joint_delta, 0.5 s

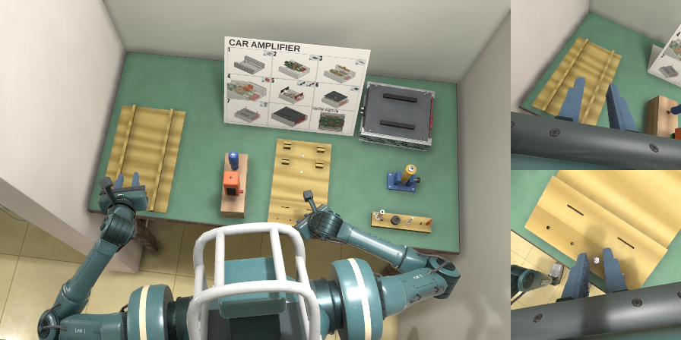R joints 10 53 -48 127 -150 68 28, 345 -183 30, 35 20 -92, 51 -86 0, 20. L joints 9 53 -5 141 -149 81 41, 453 287 282, 81 -1 -58, -1 -100 0, 30. Torso joints 466. Base. Camera -43 -7 1539, 35 -3 -93, -13 -99 -2

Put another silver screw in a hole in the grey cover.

R498497498494496496499480 B500500500
